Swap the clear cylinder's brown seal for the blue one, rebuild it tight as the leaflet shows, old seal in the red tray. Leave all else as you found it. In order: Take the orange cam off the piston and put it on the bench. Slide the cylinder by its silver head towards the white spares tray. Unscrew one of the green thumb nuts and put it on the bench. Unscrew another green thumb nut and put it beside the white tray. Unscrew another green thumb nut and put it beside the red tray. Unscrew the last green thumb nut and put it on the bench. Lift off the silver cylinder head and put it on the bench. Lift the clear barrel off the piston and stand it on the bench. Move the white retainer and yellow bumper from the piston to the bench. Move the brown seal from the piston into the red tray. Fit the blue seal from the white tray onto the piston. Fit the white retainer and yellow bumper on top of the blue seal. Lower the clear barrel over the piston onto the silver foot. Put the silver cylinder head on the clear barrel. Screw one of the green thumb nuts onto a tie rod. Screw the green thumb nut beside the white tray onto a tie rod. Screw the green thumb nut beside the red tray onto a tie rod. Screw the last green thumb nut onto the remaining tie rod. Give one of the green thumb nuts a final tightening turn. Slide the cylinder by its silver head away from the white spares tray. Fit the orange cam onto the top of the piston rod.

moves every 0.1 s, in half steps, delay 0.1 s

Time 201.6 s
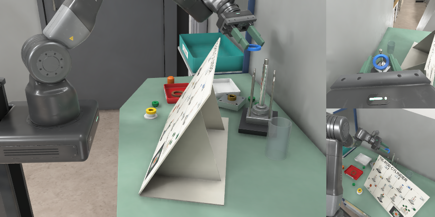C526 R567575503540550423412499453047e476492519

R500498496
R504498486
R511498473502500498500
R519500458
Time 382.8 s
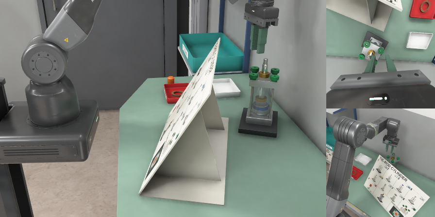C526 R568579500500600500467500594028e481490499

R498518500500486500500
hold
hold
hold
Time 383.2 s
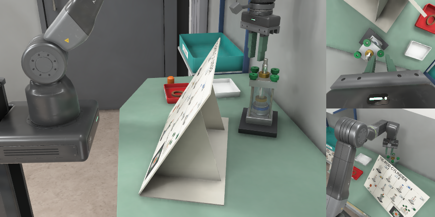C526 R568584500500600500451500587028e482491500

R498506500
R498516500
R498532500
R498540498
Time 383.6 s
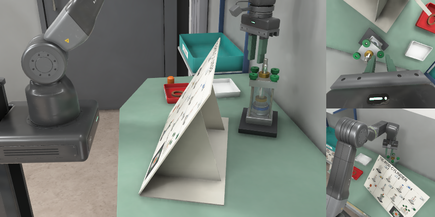C526 R568587500500600500452500588028e482491500

R498534498
R496524500
hold
R498502500
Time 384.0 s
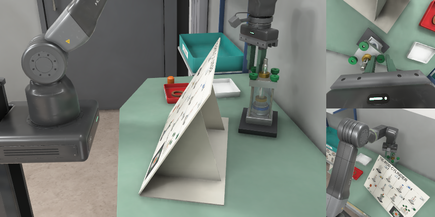C526 R568594500500600500452500588028e485493500

hold
R498498498500500498472
R498498500
R498498500
hold
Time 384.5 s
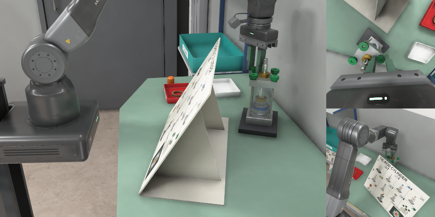C526 R568594500500600500452500588023e485493500

hold
hold
R498498500500550500500
R498498500500600500500
R498498500500618500500
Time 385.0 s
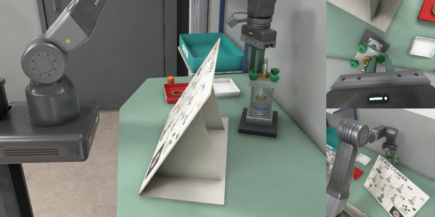C526 R568594500500600500475500597023e485493500

R498498500500618500500
R498498498500618500500
R498498498500620500500
R498498498500622500500
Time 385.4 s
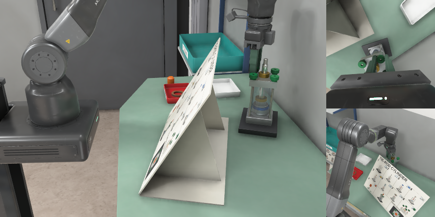C526 R568594501500600500559500581023e485493500

R498498498500622500500
R498498498500620500500
R496498500500620500500
R496498500500620498500
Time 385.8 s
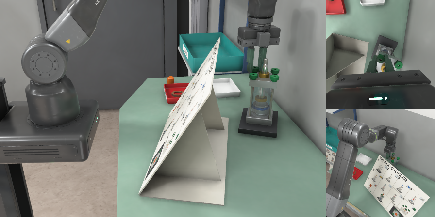C526 R568594500500600500600500504021e485494500

R496498500500614498500
R496498500500572500500
R498498500500528500500
hold
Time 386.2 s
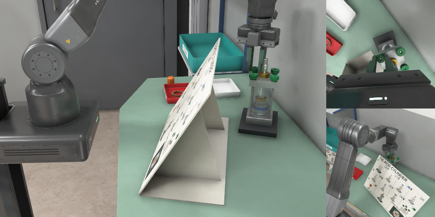C526 R568594500500600500582500443022e485493500

hold
R498498500500542500500
R498498500500578500500
R498498500500558500500
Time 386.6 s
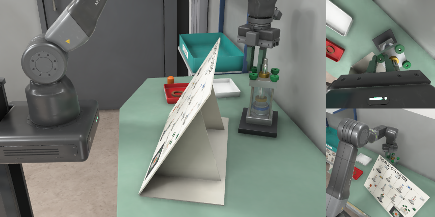C526 R568594500500600500568500427022e485493500

hold
R498498500500508500500
hold
hold
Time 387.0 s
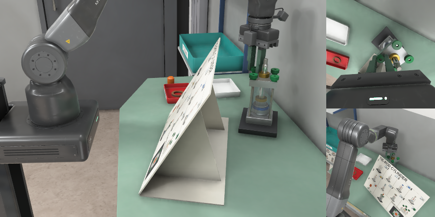C526 R568594500500600500555500417022e485494500

R496498500500504500510
R496498500500502500506
hold
hold
R498496498
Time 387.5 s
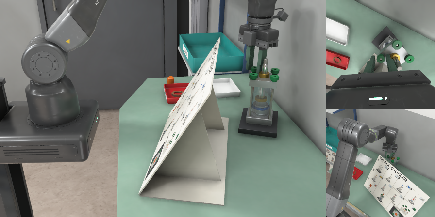C526 R568594500500600500555500416030e485493500

R500484498
R498468500
R498442500
R498420498500498500540
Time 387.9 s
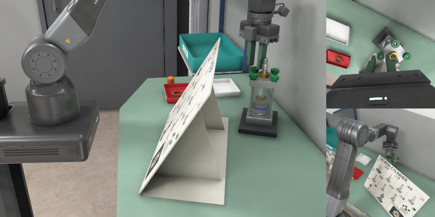C526 R568589500500600500555500416028e484492500

R501406494500478500540
R503404490500458500540
R506416483500452500540
R511436473500454500540
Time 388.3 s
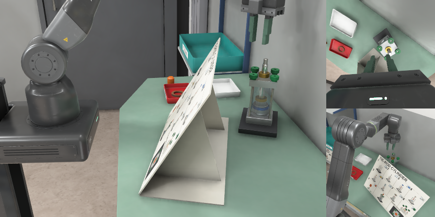C526 R569569499500600500571500429043e479489499

R514474467500458500536
R514510469500464500500
R511544477500462500500
R506560485500460500500
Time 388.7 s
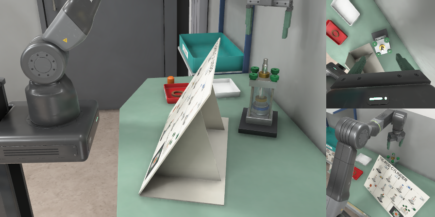C526 R572566493500600500589500454089e480489496

R501554492500472500500
R498536498500486500500
R498518500
R498504500
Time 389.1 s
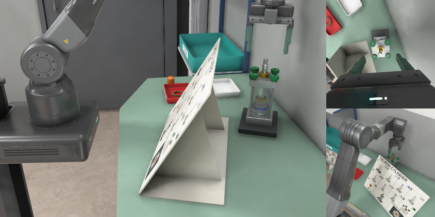C526 R573577491500600500596500471089e484492496

hold
hold
R498510500
R498526500
R498546500
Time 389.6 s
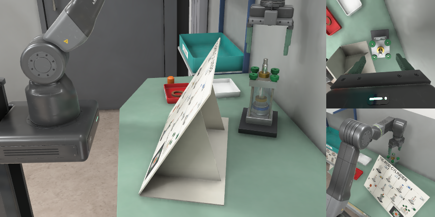C526 R573578491500600500596500470089e484492496

R498560500
R498568500
R498566500
R498550500
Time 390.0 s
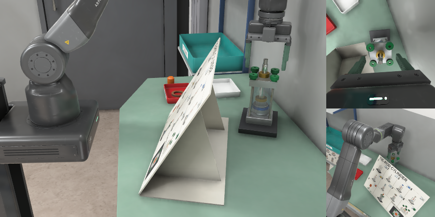C526 R573590491500600500596500470089e488495496

R498532500
R496514500
hold
R498498500
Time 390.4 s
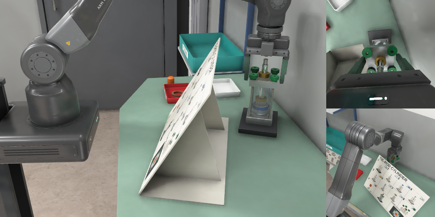C526 R573598491500600500596500470089e490497497

R498498500500500500460
R498500500500500500460
R498500500500500500460
R498498500
R498498500500500500460
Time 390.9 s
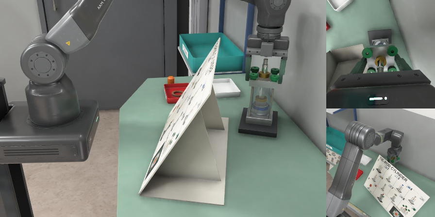C526 R573598491500600500596500470075e490497497

R498498500500500500490
R498498500500500500490
R498498500500500500490
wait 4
R498494500
R498490500
R498482500
R498476498
R501474492500490500500
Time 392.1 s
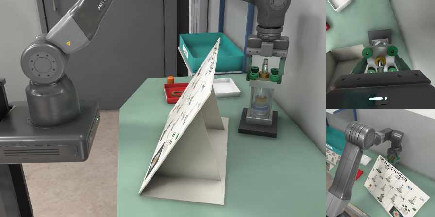C526 R573598491500600500596500470076e490497497

R506474487500480498500
R511474479500472498500
R513474473500468496500
R515476472501466494500
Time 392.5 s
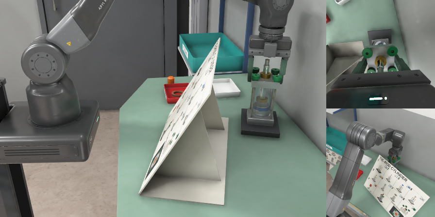C526 R573598489498600500598502483076e491498495

R515476474499468494500
R512476479499474494500
R510478485501482494500
R507484491
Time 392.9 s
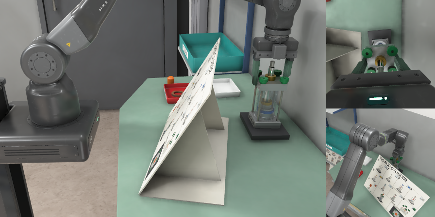C526 R575598484498600500600502505076e493500493

R504490496
R504494498
R504498498
hold
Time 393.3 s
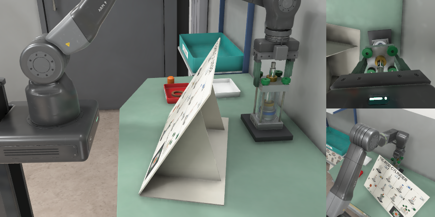C526 R576598483499600500600501508076e493500493

hold
R504498498500498498514
hold
hold
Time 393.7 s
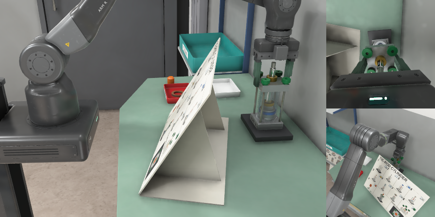C526 R576598483499600500600501508076e493500493

hold
hold
hold
R496492500
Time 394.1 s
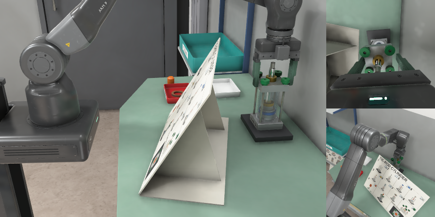C526 R577598483500600500600500509090e493500493

R496480500
R498458500
R498434502
R498422502
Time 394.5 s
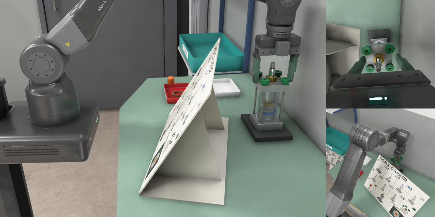C526 R577594483500600500600500509090e492499493

R496430500
R493450511500500500460
R484472532500500500460
R472490563500500500460
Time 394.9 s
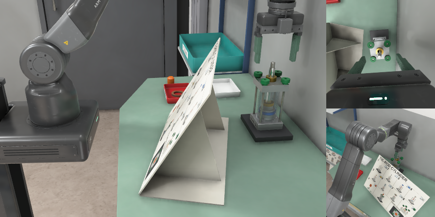C526 R576580484500600500600500509090e487495493

R459502590
R449510609500500500474
R444514614
R443518612
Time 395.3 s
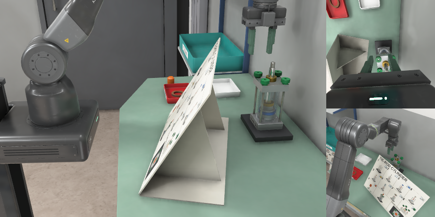C526 R568580502500600500600500509042e481490500

R443520610
R441524610
R441526610
R439528608
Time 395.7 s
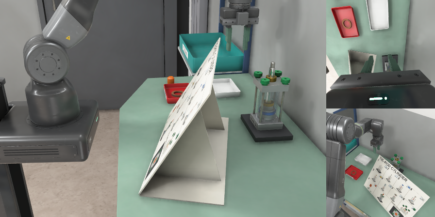C526 R556585527500600499600500509042e473487510

R435530605
R434532603
R432534601
R430538597
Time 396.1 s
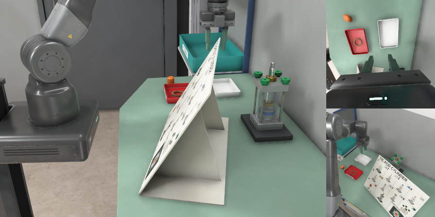C526 R543591550500600499600500509042e468487520

R427542592
R422548585
R417554577
R413560558
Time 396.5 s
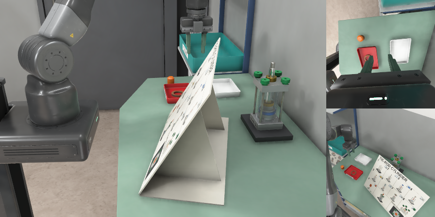C526 R527601571500600499600500509042e463489531

R412564532
R426558510
R450540494
R473522489
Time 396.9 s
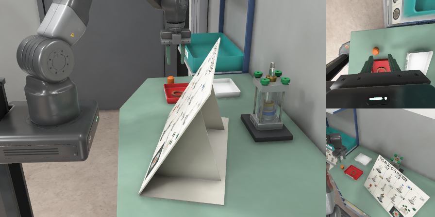C526 R510615579501600499600500509042e457491539

R489506493
hold
R498498498
hold
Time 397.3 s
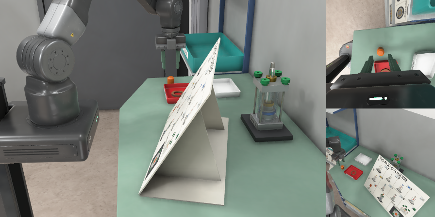C526 R506618578500600500600500509042e457491539

R498506498
R500520498
R500540498
R498560498
R498562498502500500500
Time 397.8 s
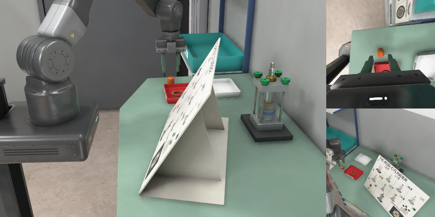C526 R506622578500600500600500509042e458493542

R498548500
R498526498
R498510498
hold
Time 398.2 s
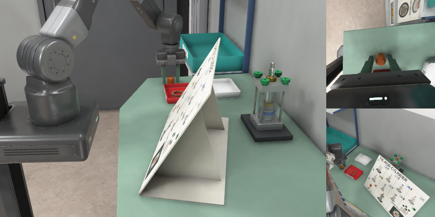C526 R506633578500600500600500509042e462499547

hold
R498498498500500500460
R498498498500500500460
R498498500500500500460
hold
R498498498500500500460
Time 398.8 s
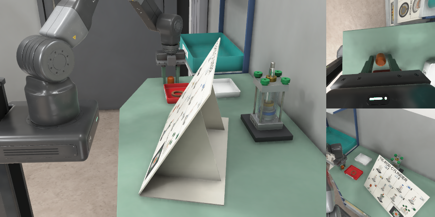C526 R506634578500600500600500509030e462499547

hold
hold
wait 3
R500486498
R500472498
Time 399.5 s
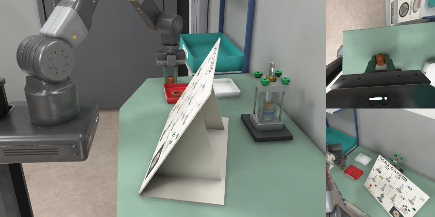C526 R506633578500600500600500509026e462499547

R505450491
R512430479
R529416457
R544412435
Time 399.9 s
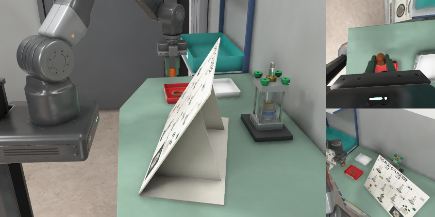C526 R508621575500600501600500509026e460493541

R555418422
R560428414
R563436411
R565440409
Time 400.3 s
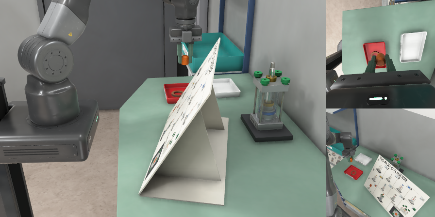C526 R521605558500600501600500509026e459485526

R567444407
R567448405
R568452403
R570454401
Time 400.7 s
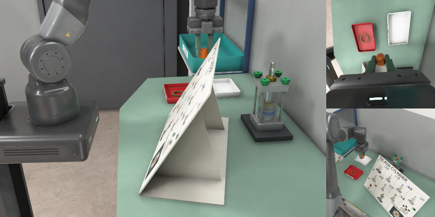C526 R536593538500600501600500509026e462482515

R570456401
R570460401
R570462401
R570464401
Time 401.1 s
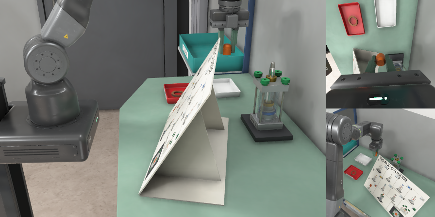C526 R551584517500600501600500509026e468483506

R570466401
R568470401
R568474403
R563482413
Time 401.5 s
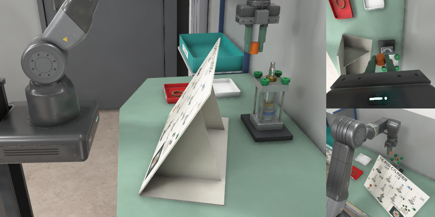C526 R567577496500600501600500509026e478488498

R546492435
R527500461
R510502483
hold
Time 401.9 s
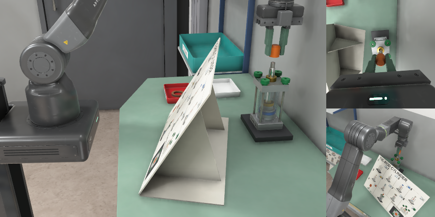C526 R576576483499600500600500509026e486494492

R498498500
hold
R498500500
R498510504
R495522505
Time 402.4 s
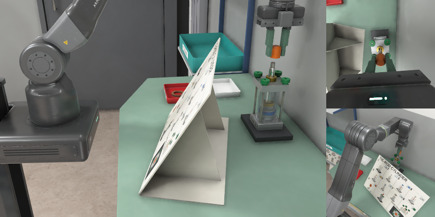C526 R576576483500600500600500509026e487494492

R496524504
R496520500
R498516500
R498518500
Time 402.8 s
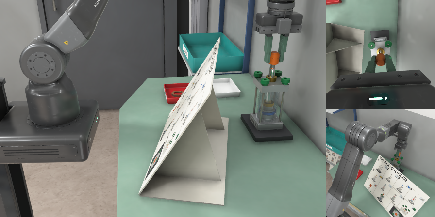C526 R576581484500600500600500509026e487495492

R498518500
R498518500
R498516500
R498522500
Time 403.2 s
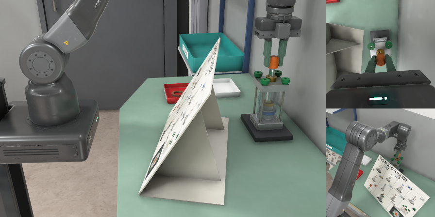C526 R576584484500600500600500509026e488495492

R498522500
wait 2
R498510500
R498500500
R498490500
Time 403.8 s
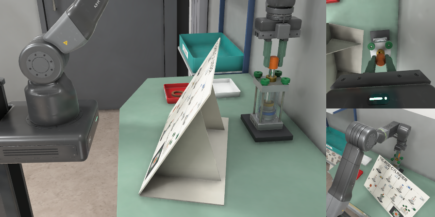C526 R576584484500600500600500509026e489496492

R498480500
R496478500
hold
hold
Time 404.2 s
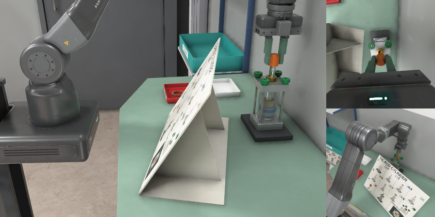C526 R576582484500600500600500509026e488495492

hold
R498502500
R498508500
R498510500
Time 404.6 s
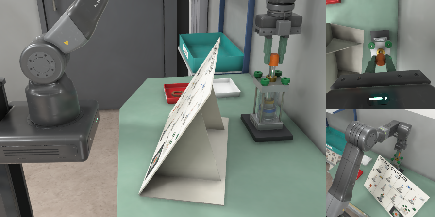C526 R576582484500600500600500509026e488495492

R498508500
R498504500
hold
hold
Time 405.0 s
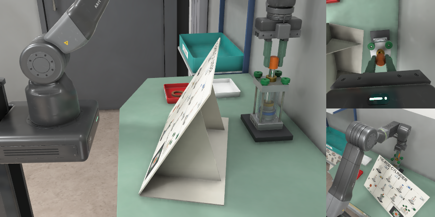C526 R576584484500600500600500509026e488495492

hold
R498500500500500500516
hold
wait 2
R498496500
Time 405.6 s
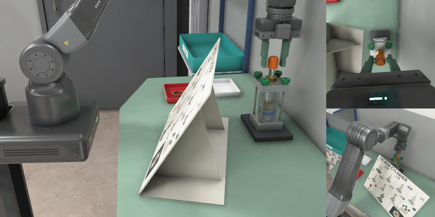C526 R576584484500600500600500509042e488495492

R498480500
R498460500
R498432500
R498414500
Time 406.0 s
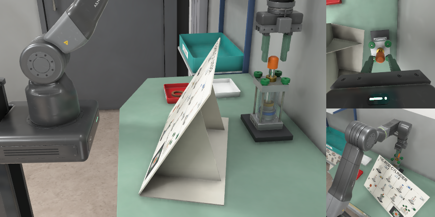C526 R576579484500600500600500509042e487495492

R496424500
R496448500
R498474500
hold
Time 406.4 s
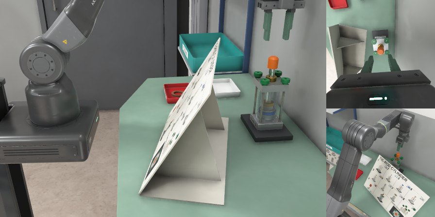C526 R576564484500600500600500509042e484492492

hold
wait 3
R498500502
hold
hold
